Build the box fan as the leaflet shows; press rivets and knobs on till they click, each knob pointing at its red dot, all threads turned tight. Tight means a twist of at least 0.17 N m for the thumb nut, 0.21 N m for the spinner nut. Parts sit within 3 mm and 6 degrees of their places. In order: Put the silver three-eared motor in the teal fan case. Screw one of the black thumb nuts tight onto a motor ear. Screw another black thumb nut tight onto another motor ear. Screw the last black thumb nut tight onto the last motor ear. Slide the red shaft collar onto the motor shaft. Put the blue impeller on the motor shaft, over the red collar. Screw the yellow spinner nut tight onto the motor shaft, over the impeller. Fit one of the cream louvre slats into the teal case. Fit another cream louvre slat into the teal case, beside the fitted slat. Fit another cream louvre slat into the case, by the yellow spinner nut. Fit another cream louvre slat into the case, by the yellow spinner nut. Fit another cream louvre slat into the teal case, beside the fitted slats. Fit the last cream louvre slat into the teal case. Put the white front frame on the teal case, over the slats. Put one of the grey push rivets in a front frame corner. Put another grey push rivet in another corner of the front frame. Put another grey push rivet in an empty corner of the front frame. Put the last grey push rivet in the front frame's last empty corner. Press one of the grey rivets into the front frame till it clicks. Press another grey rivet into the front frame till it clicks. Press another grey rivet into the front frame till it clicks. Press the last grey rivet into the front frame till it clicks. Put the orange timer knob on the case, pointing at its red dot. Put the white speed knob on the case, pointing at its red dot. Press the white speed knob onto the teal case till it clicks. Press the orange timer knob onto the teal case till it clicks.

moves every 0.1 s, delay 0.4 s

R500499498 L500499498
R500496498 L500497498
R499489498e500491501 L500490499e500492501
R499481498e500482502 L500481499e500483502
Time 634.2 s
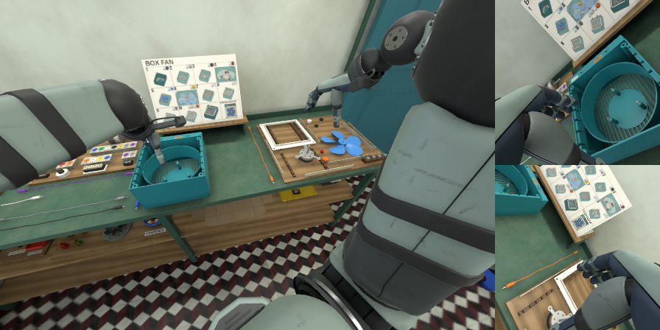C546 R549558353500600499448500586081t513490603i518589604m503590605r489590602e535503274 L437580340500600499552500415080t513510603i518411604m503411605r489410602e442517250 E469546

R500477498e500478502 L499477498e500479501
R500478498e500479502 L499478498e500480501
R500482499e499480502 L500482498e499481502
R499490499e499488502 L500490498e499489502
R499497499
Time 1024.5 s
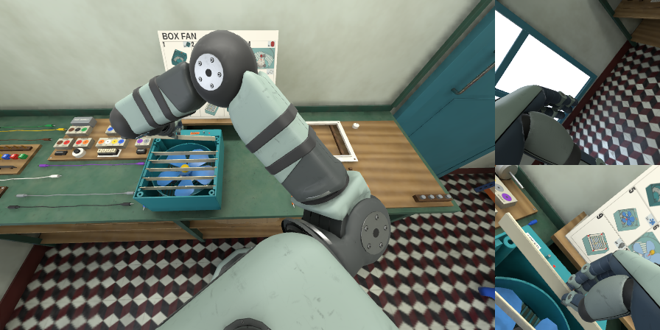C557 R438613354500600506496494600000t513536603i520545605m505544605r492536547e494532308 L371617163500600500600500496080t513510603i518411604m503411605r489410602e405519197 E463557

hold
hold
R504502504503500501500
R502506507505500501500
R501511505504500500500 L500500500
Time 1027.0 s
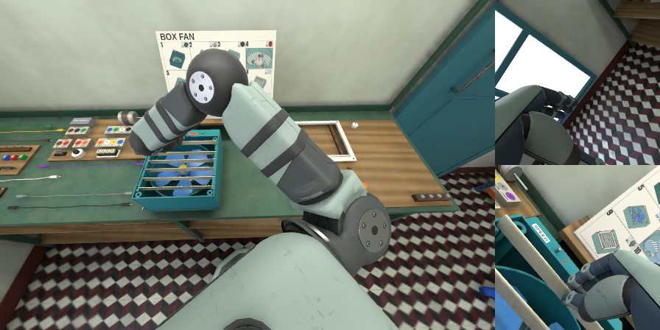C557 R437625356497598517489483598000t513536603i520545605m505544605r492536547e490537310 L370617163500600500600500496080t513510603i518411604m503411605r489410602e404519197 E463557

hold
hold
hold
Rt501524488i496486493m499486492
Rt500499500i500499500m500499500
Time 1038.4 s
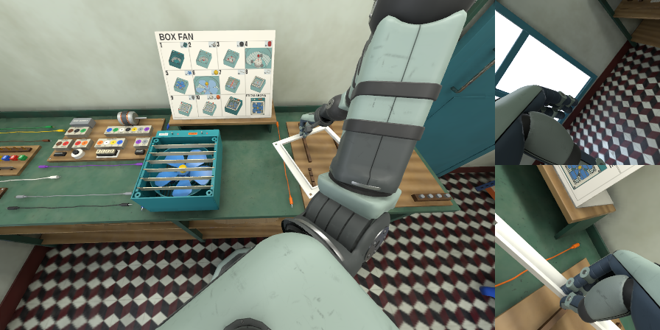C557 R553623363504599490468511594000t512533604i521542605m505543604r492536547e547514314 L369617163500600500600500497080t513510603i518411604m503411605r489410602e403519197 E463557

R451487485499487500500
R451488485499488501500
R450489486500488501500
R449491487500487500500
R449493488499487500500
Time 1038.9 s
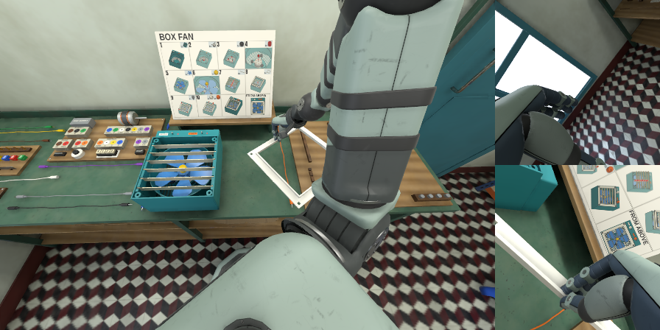C557 R526616353506599491447511584000t512533604i521542605m505543604r492536547e531507303 L369617163500600500600500497080t513510603i518411604m503411605r489410602e403519197 E463557

R449495489499487500500
R449496491500487500500
R449498492500487500500
R448499492499487500500e484508500
R448499492499487500500e491507506
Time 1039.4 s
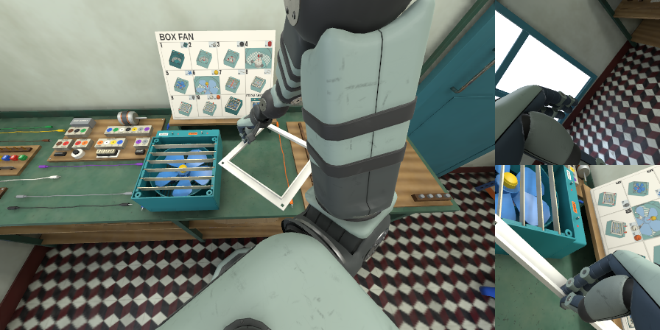C557 R498611346508599492428512569000t512533604i521542605m505543604r492536547e517506293 L369617163500600500600500497080t513510603i518411604m503411605r489410602e403519197 E463557

R449499493500487501500e491508509
R449499493500487501500e491509512
R449499492500487500500e487512512
R448498492500487500500e485515512
R448499492500487500500e482518511
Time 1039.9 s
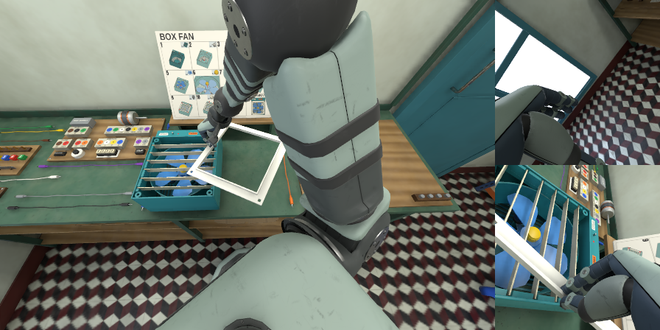C557 R469610342511599494414512549000t512533604i521542605m505543604r492536547e508510291 L369617163500600500600500497080t513510603i518411604m503411605r489410602e404519197 E463557

R449499492500487500500e482521513
R450499493500487500500e482524515
R452499494500488501500e480527513
R457502494500489501500e479529510
R473510495501493500500e483525507
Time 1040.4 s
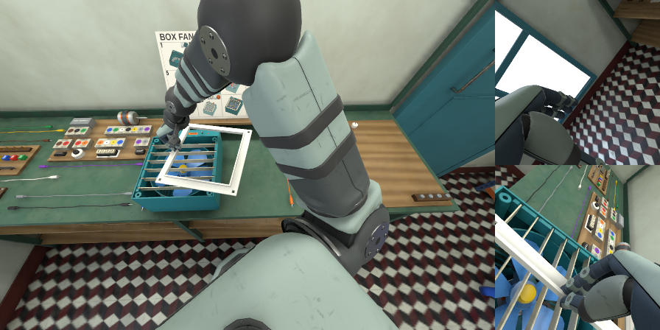C557 R440610338511599496404512526000t512533604i521542605m505543604r492536547e500517297 L369617163500600500600500496080t513510603i518411604m503411605r489410602e404519197 E463557

R490517498501497500500
R500512500
R502503500
hold
hold
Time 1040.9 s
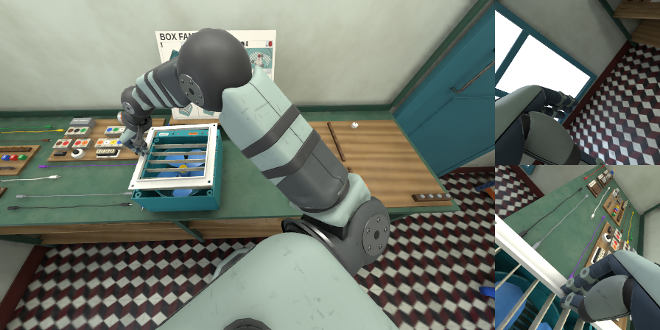C557 R416613335512599499401512506000t512533604i521542605m505543604r492536547e491530303 L370617163500600500600500496080t513510603i518411604m503411605r489410602e404519197 E463557

hold
hold
R503499500
hold
R503499500
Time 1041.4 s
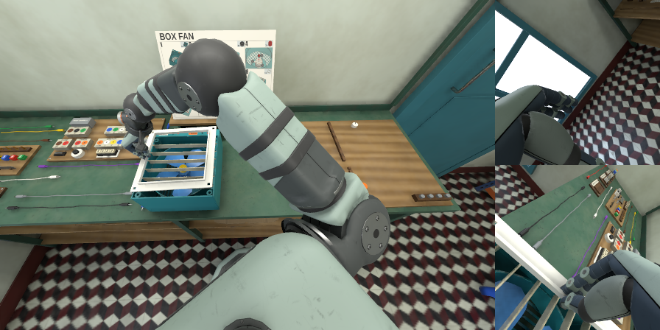C557 R415616335511599499401511505000t512533604i521542605m505543604r492536547e489532304 L369617163500600500600500497080t513510603i518411604m503411605r489410602e404519197 E463557

R502499500
hold
hold
R500502496499501502500
R498505494498501504500
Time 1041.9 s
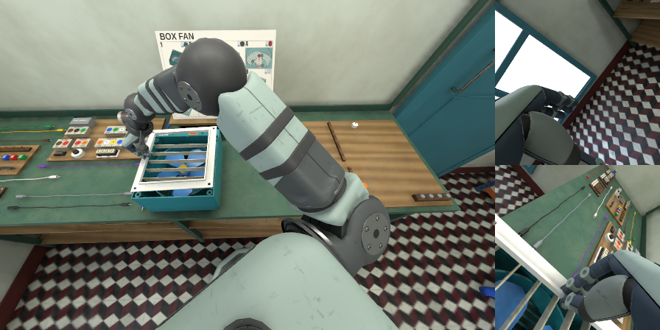C557 R416616335511599499401511505000t512533604i521542605m505543604r492536547e490532304 L370617163500600500600500497080t513510603i518411604m503411605r489410602e404519197 E463557

R499503495498501503500
hold
hold
hold
R499499501501500502500
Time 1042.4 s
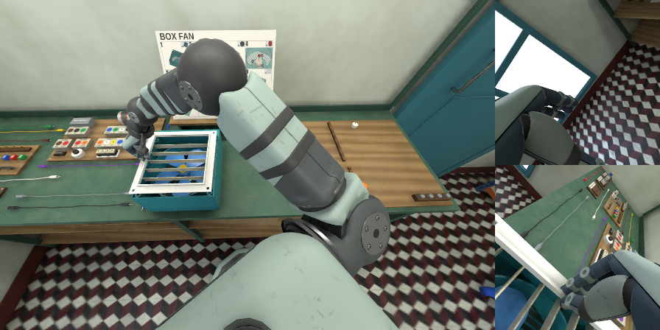C557 R415618333508600497400508506000t512533604i521542605m505543604r492536547e490532305 L370617163500600500600500497080t513510603i518411604m503411605r489410602e404519197 E463557

R497500502503500504500
R499503501502500503500e501502505
R501504500e502503507
R504504499
R505503497
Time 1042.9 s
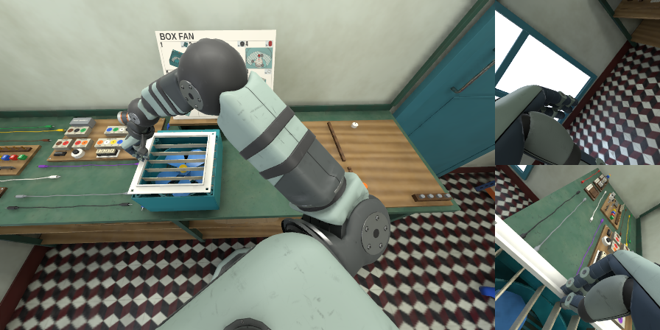C557 R414618334505600498400505507000t512533604i521542605m505543604r492536547e490532305 L369617163500600500600500496080t513510603i518411604m503411605r489410602e404519197 E463557

R506501497500500500500
R506501498
R504501499499500500500
R502501500
R502501500499500499500
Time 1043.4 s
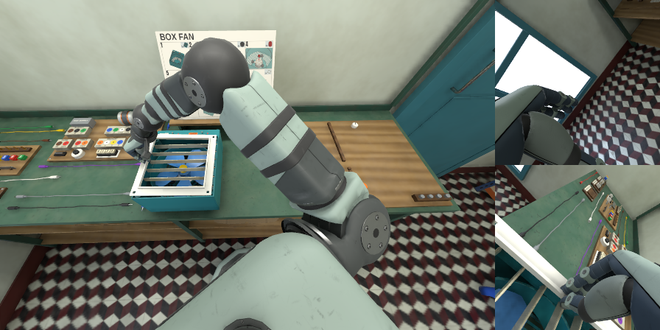C557 R414620333503600499400503507000t512533604i521542605m505543604r492536547e491533306 L370617163500600500600500496080t513510603i518411604m503411605r489410602e404519197 E463557

R501502500499500499500
R501503500499500498500
R501504500
R501503500500500498500
R500503500500500497500
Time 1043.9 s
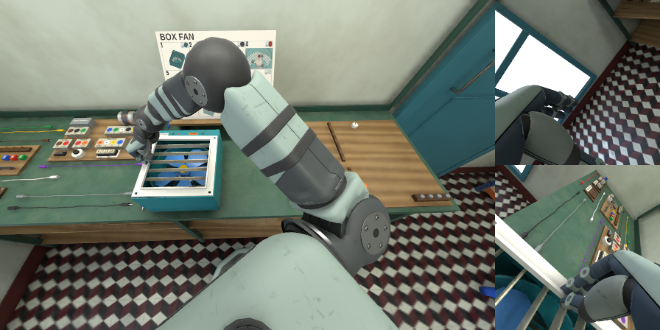C557 R415622333503600498400503507000t512533604i521542605m505543604r492536547e491533307 L370617163500600500600500497080t513510603i518411604m503411605r489410602e404519197 E463557

R500503500
R501502500500500498500t511547459i490474483
hold
hold
R502501499500500500500t508541472i492479488m499483489
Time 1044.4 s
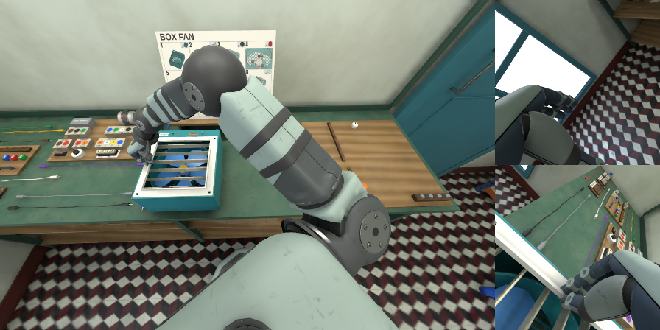C557 R415624333507600497400507506000t512533604i521542605m505543604r492536547e490535307 L369617163500600500600500497080t513510603i518411604m503411605r489410602e404519197 E463557

Rt502516494i497493497m500494497
Rt500499500i500501500m500501500
hold
Ri500501500
Rt501500499i500501500m500501500
Rt501498499i500504500m500503500
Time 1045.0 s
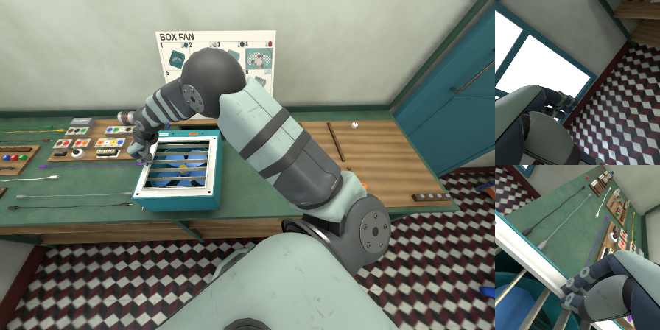C557 R415624333507600497400507506000t512532604i520542605m505544604r492536547e489536307 L369617163500600500600500497080t513510603i518411604m503411605r489410602e404519197 E463557

R502500500t501495499i501510500m500508500r500499502
R502492500t501492500i500516499m500511500r500499504
R503484501t500493501i500517499m500509501r500498505
R511480503500501501500t500496501i499509500m500505501r500499505
R522482507501503501500i500501501m500501501r500499505 L502499499
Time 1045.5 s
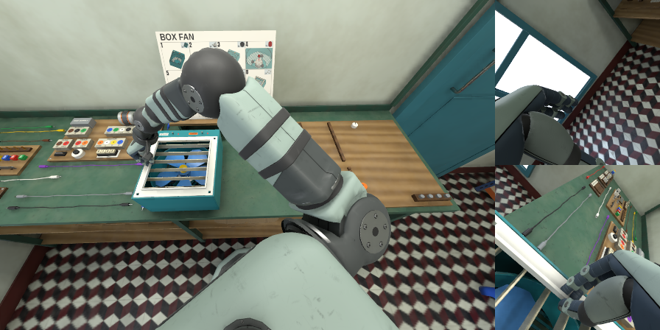C557 R415624333508600497401508507003t512529604i520543605m505546604r492536547e489536307 L369617163500600500600500497080t513510603i518411604m503411605r489410602e404519197 E463557

R535488513501505501500i500497501
R546494517500506501500t500501500r500500502
R550497520500506501500i500498500
R550498520501506501500
R550498519501506501500
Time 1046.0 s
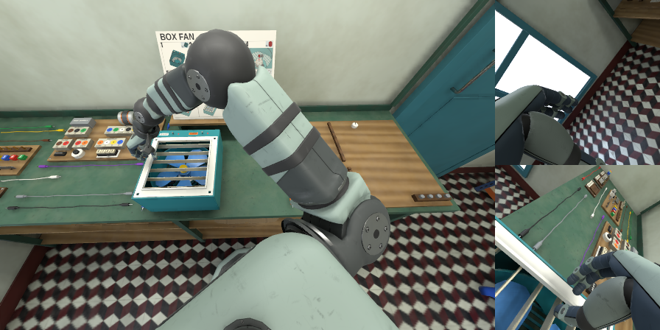C557 R419617335507600497401507509024t513522605i520560605m505557605r492534553e493530306 L370617163500600500600500496080t513510603i518411604m503411605r489410602e404519197 E463557

R549497517500506501500
R541497514500505501500
R530498511501503501500
R517499506
R505499502500501500500
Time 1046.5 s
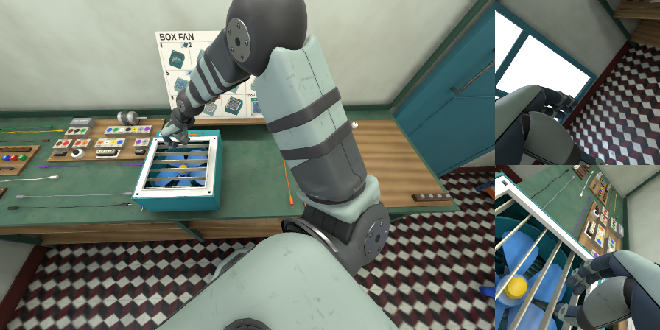C557 R445616345504600498402505520021t513522605i520556605m505556606r492533555e508520309 L369617163500600500600500496080t513510603i518411604m503411605r489410602e404519196 E463557

hold
hold
B500500499
B498501492
B496502479
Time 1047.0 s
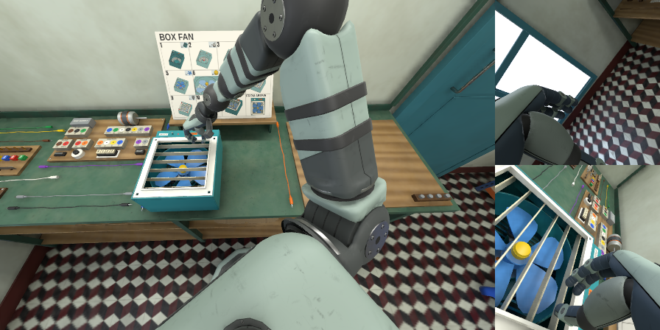C557 R457615350503600498403503525021t513523605i520556605m505556606r492534555e516517311 L369617162500600500600500496080t513510603i518411604m503411605r489410602e403520196 E463557

B493503465
B491504452
B488505441
B487505433
B486506429
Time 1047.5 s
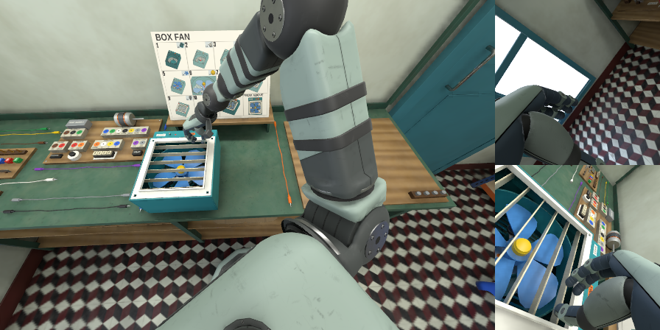C557 R457615350503600498403504526021t513523605i520556605m505556606r492534555e516517311 L369617162500600500600500496080t513510603i518411604m503411605r489410602e404519196 E463557

B487506429
R501500500 B487506431
B488505436
B489505445
B492504457
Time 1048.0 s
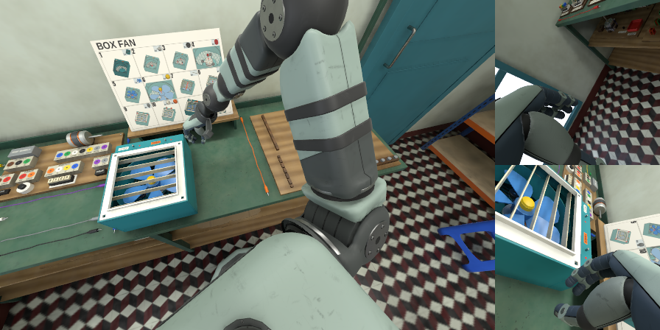C557 R457615350503600498403503526021t513523605i520556605m505556606r492534555e516517311 L369617162500600500600500497080t513510603i518411604m503411605r489410602e403520196 E463557

B494502470
B497501485
hold
hold
hold
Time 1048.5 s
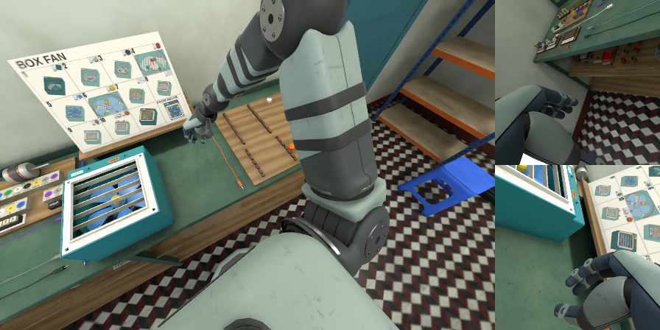C557 R457615350503600498403503526021t513523605i520556605m505556606r492534555e515517311 L369617163500600500600500497080t513510603i518411604m503411605r489410602e403520197 E463557

hold
hold
R516502504500502500500
R532505509500505500500
R543507512500507501500
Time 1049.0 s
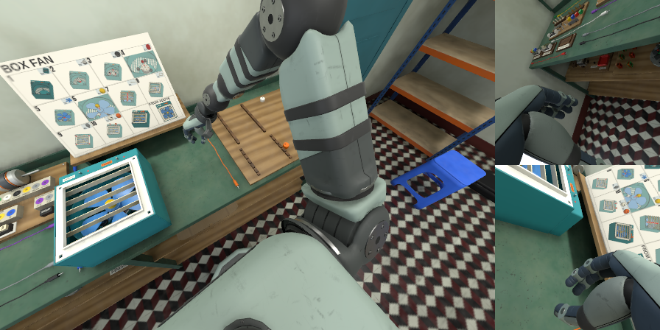C557 R457615350503600498403504526021t513523605i520556605m505556606r492534555e516517311 L369617163500600500600500496080t513510603i518411604m503411605r489410602e404520197 E463557

R549508513500507501500
R551508514501508500500
R552508514501508500500
R551508514500508500500
R551508514500508500500
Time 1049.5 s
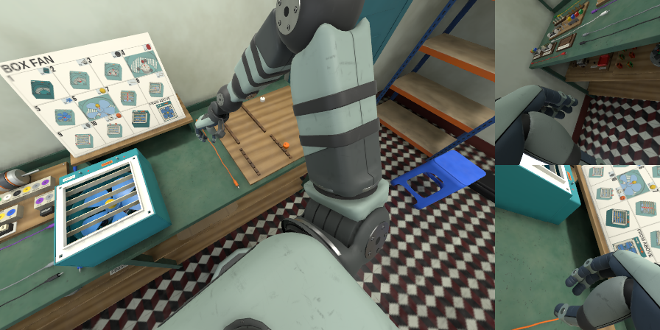C557 R469617353503600498405503532021t513523605i520556605m505556606r492534555e522516313 L369617163500600500600500497080t513510603i518411604m503411605r489410602e404519197 E463557

R551508514500508500500
R551508514500508500500
R551509514501508500500
R551509514501508500500
R551508514500508500500
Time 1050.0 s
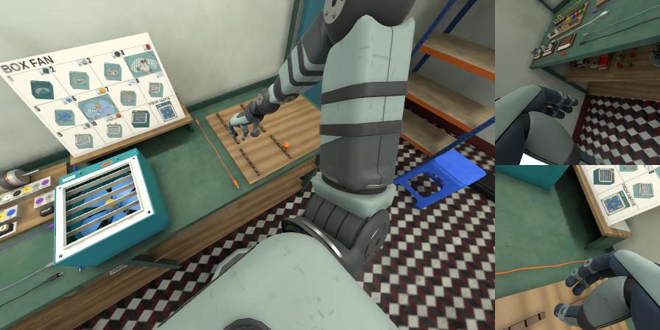C557 R496622361502600498411503546021t513523605i520556605m505556606r492534555e537516317 L369617163500600500600500496080t513510603i518411604m503411605r489410602e403520197 E463557

R551508513500508500500
R551508514501508500500
R551508514501508500500
R551508513500508500500
R550508513500508500500
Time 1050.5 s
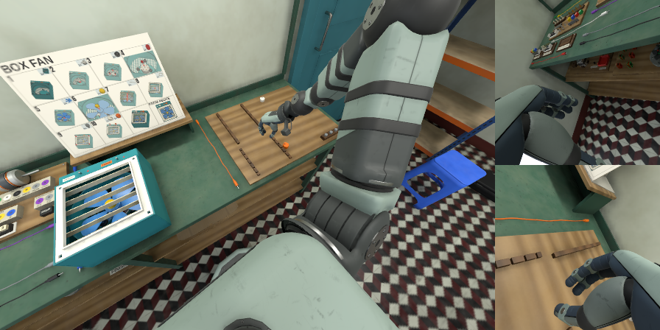C557 R523627368501600498419502559021t513523605i520556605m505556606r492534555e553520320 L369617163500600500600500496080t513510603i518411604m503411605r489410602e403520196 E463557

R550508514501508500500
R550509513501508500500e517519506
R550508513501508500500e515520506
R550508513500508500500
R551508513500508500500
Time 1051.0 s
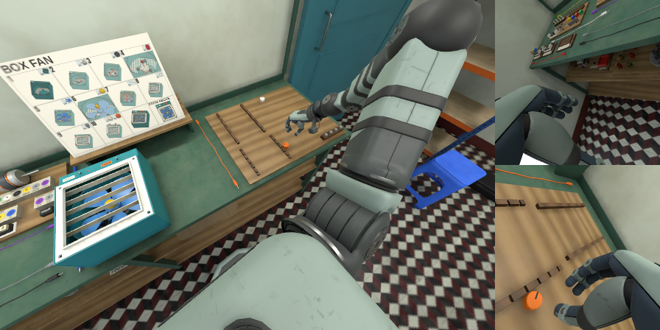C557 R551631376500600498429502570021t513523605i520556605m505556606r492534555e566527321 L369617163500600500600500496080t513510603i518411604m503411605r489410602e403520197 E463557

R551508513501508500500
R549508512501508500500
R544509511501507500500e518529501
R530514508501505500500
R514518503
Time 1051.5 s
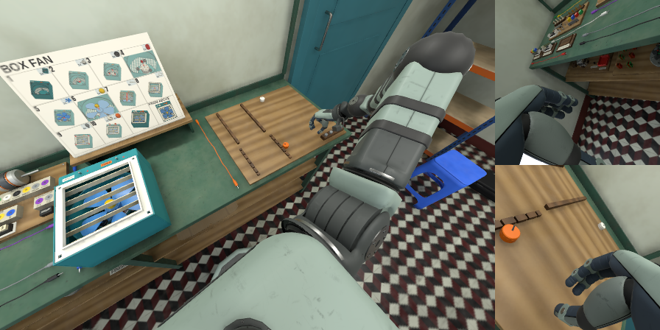C557 R578636384500600499440501580021t513523605i520556605m505556606r492534555e577538323 L369617163500600500600500496080t513510603i518411604m503411605r489410602e403519197 E463557

R504512500500501500500
hold
hold
hold
hold
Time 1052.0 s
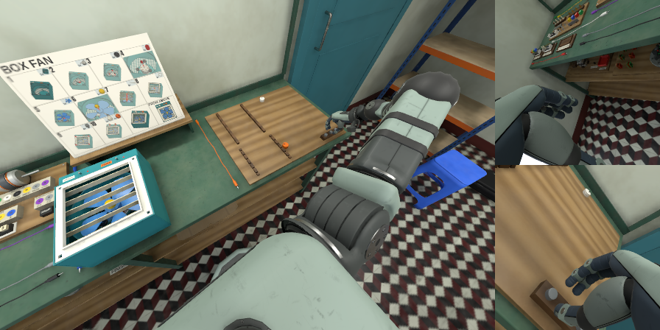C557 R597644389499600500449500586021t513523605i520556605m505556606r492534555e586553323 L369617163500600500600500496080t513510603i518411604m503411605r489410602e403520197 E463557

hold
R499499500
R498499499
hold
hold
R500499499
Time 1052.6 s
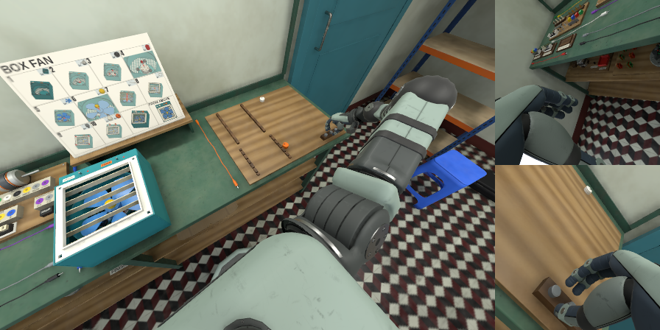C557 R597645389499600500449500586021t513523605i520556605m505556606r492534555e587554323 L369617163500600500600500497080t513510603i518411604m503411605r489410602e403520197 E463557

hold
R497502500
R493508501501499499500
R493512501
R497513500
R500510499
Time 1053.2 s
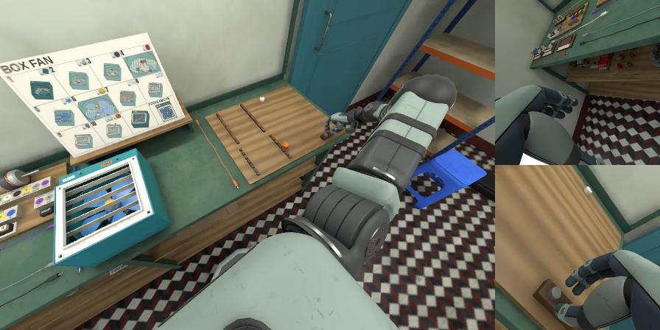C557 R596645389499600500449500586021t513523605i520556605m505556606r492534555e586554323 L369617163500600500600500496080t513510603i518411604m503411605r489410602e403520197 E463557

hold
hold
hold
hold
hold
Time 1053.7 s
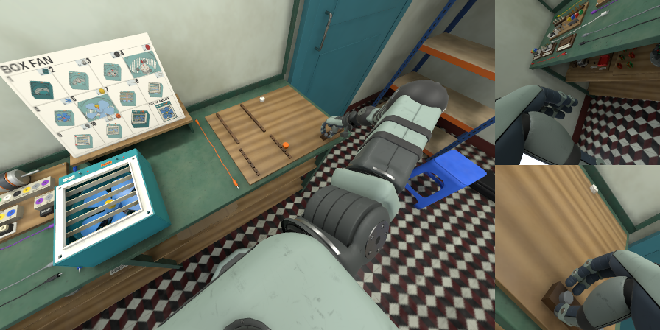C557 R594651390500600500448500586021t513523605i520556605m505556606r492534555e586557324 L369617163500600500600500496080t513510603i518411604m503411605r489410602e403520197 E463557

Rt500504500i500497500m500496500
Rt500505500i500495500m500494500
Rt500505500i500495500
Rt500505500i500495500m500500499
Rt500505500i500495500
Rt499500500i500495500
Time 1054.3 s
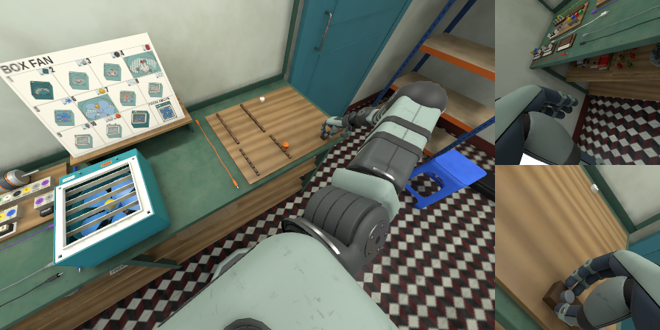C557 R594651390500600500448500586018t513524605i520555605m505555606r492534555e586557324 L369617163500600500600500496080t513510603i518411604m503411605r489410602e403520197 E463557

Rt500502499i499498499m500497499
Rt501507498i499497499m500495499r500500499
Rt502509497r500500497
Ri499497499
R500496499m500497499
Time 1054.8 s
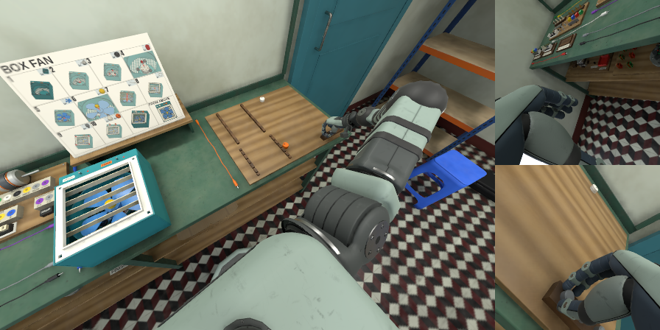C557 R594651390500600501448500586011t512528605i521549606m505555605r492534555e586557324 L369617163500600500600500496080t513510603i518411604m503411605r489410602e403520197 E463557

R500491499i499496498r500500498
R500487499t501506498r500500498
R499484498r500500498
R493480495500498500500
R484480489500495500500r500501498
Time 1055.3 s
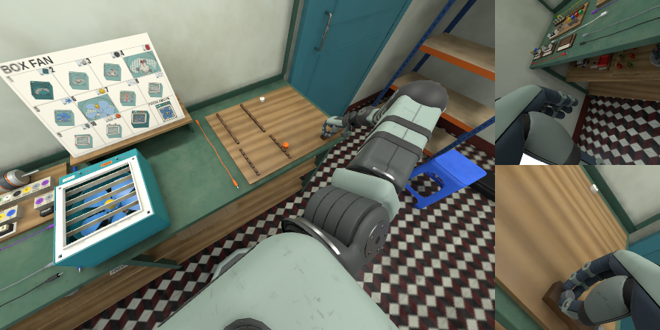C557 R594650390500600500448500586008t513530604i520550606m505552605r492534552e586557324 L369617163500600500600500496080t513510603i518411604m503411605r489410602e403520197 E463557

R470484482500490500500
R459489475500486500500
R454491472500485500500
R454491471499485500500r500501499
R454491471499485500500
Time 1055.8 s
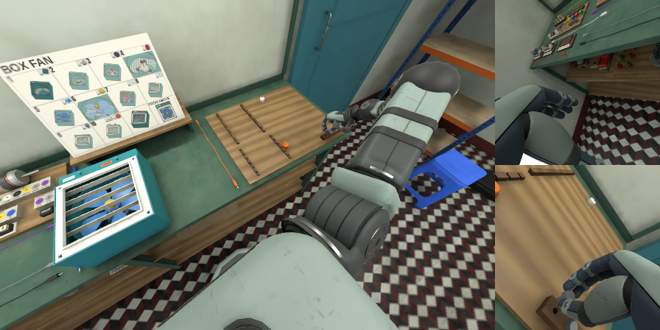C557 R589641387500600501444500583008t513530604i520549605m505551605r492534550e583548324 L369617163500600500600500497080t513510603i518411604m503411605r489410602e403520197 E463557

R453492471500484501500
R453492472500484501500e478482498
R454492472499485500500e477482497
R454492472500485500500
R454492472500485500500
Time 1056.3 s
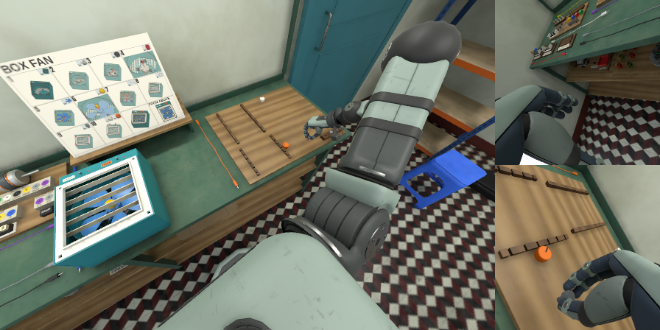C557 R564636372501600500423500564008t513530604i520549605m505551605r492535548e570534325 L369617163500600500600500497080t513510603i518411604m503411605r489410602e403520197 E463557

R454492472499485500500
R454492471499484500500
R454491471500484501500
R454491472500485501500
R455492472500485500500
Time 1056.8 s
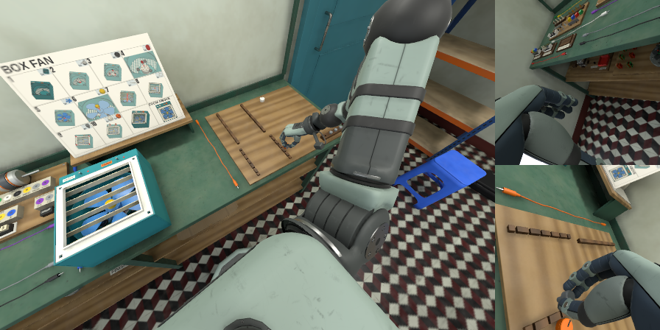C557 R539632357501600501408500539008t513530604i520549605m505551605r492535548e556525323 L369617163500600500600500497080t513510603i518411604m503411605r489410602e403520197 E463557

R455492472500485500500
R454492472500485501500
R454492472499485501500
R455492472499485500500
R455491472500485500500
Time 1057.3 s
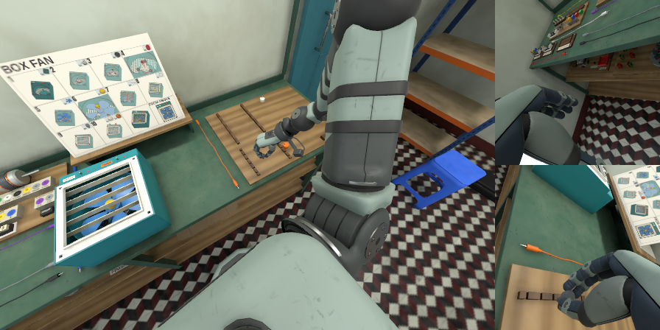C557 R513628342501600500401500510008t513530604i520549605m505551605r492535548e539518319 L369617163500600500600500497080t513510603i518411604m503411605r489410602e403520197 E463557

R454491472500485501500
R455492472500484501500
R455492472500484500500
R455491472500485500500e471502479
R455491472500485501500e473504480
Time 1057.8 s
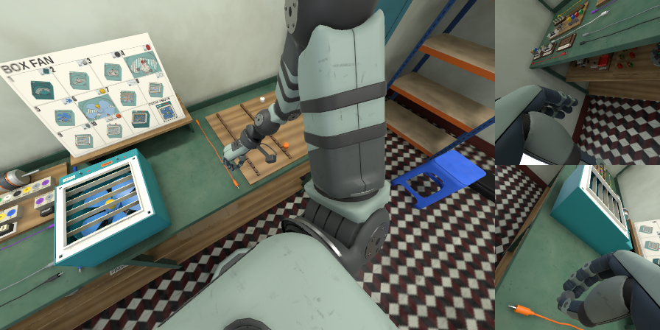C557 R488623327500600500402500482008t513530604i520549605m505551605r492535548e522514311 L369617163500600500600500497080t513510603i518411604m503411605r489410602e403520196 E463557

R455492472499485501500m500496498
R456492473499485500500e483506491
R456492473500485500500e488506497
R455491473500485501500t500504499i500498499m500498499e490508502
R456491472500485501500i500498500r500500501e487511503
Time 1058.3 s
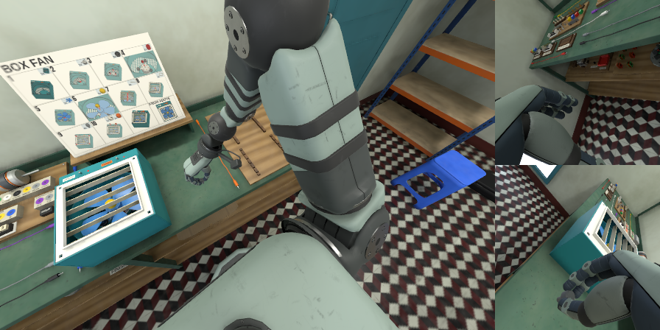C557 R462618311500600500411500454008t513530604i520549605m505551605r492535548e507514300 L369617163500600500600500497080t513510603i518411604m503411605r489410602e404520197 E463557

R457492473500486501500e485514505
R461494476500487501500r500500502e483517505
R474504484500491501500t501505499i499497499e485517506
R489514492500496500500e490516509
R498511498
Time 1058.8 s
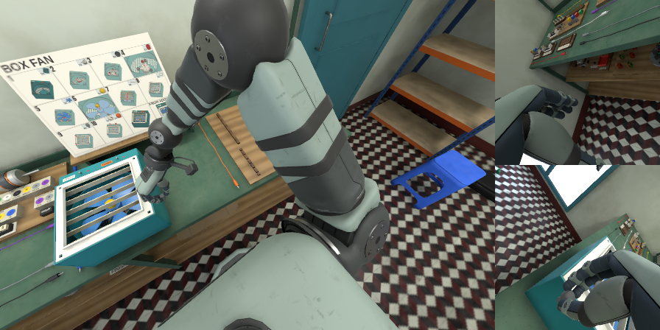C557 R437614296500600500428500430009t513529604i520550605m505551604r492535548e499518298 L369617163500600500600500497080t513510603i518411604m503411605r489410602e404519197 E463557

R501503500500500501500
hold
hold
hold
hold
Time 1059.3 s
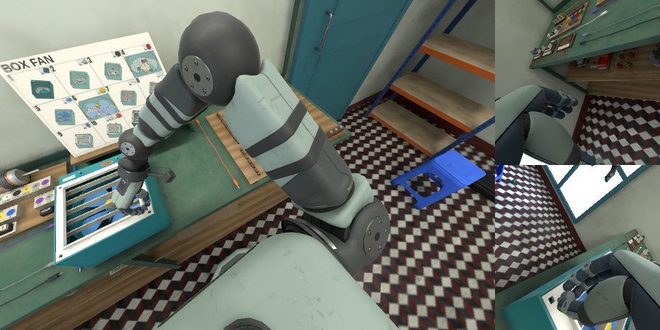C557 R427617291500600500436500423009t513529604i520549605m505551604r492535550e493525301 L370617163500600500600500497080t513510603i518411604m503411605r489410602e404519197 E463557

R503500501
R504500501
hold
hold
hold
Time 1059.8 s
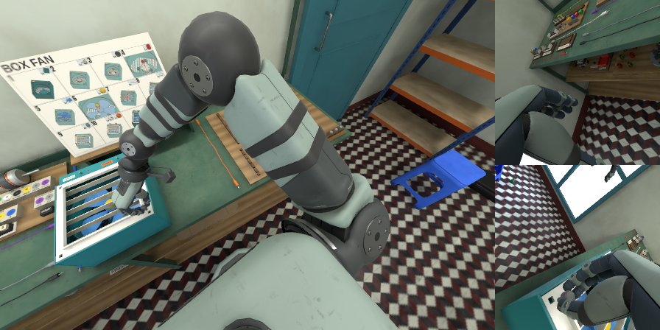C557 R427617291500600500436500423009t513529604i520549605m505551604r492535550e493525301 L369617163500600500600500497080t513510603i518411604m503411605r489410602e404519197 E463557

R500502498499500498500
R499504497498500497500
R499508497
R501510499500500499500
R502511500
R502511500e497508506
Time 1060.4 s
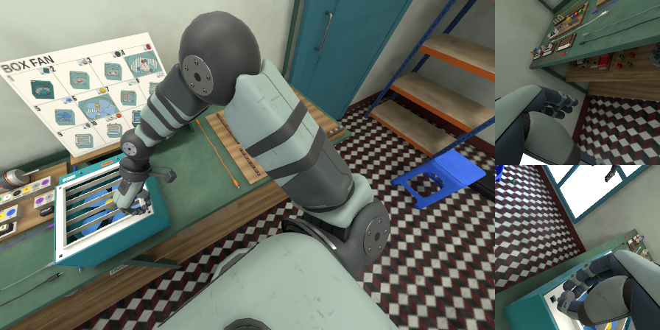C557 R427618291501600499436500423009t513529604i520549605m505551604r492535550e493526301 L369617163500600500600500496080t513510603i518411604m503411605r489410602e404519197 E463557

R501507500
hold
hold
Rt500506498
Rt500505499
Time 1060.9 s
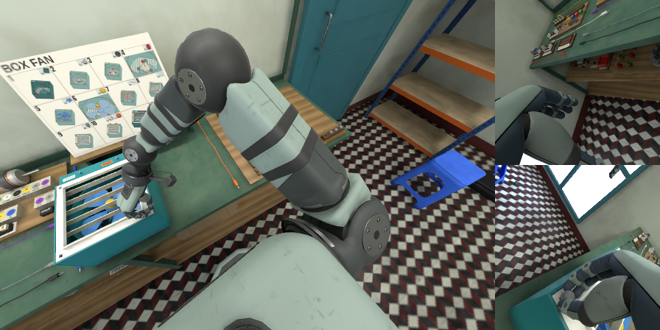C557 R427624290503600499436501423009t513529605i520549605m505551604r492535550e491530303 L370617163500600500600500496080t513510603i518411604m503411605r489410602e404519197 E463557

Rt500502500i500499500m500499500
R501500499500499500500t500499500i500501500m500501500
hold
Rt500499500i500501500m500502500
Rt500499500i500502500
R502499500t500496500i500504500m500504500
R502492500t499491500i500507500m500506501r500499502
